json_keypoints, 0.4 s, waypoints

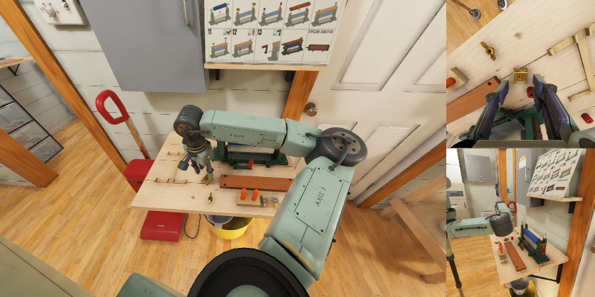R 548 228 71, 12 -3 -99, 25 97 0, 46. Base. Head 21 43. Camera 233 30 539, 68 26 -69, 36 -93 0
{"arm": {"points": [533.7, 232.2, 190.5, 539.4, 196.3, 71.5, 555.8, 259.8, 71.2]}, "base": [0.0, 0.0, 0.000], "head": [0.369, 0.758]}

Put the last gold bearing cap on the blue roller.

{"arm": {"points": [537.2, 229.9, 141.9, 543.3, 194.7, 22.7, 559.3, 258.3, 22.8]}, "base": [0.0, -0.1, 0.000], "head": [0.367, 0.756]}
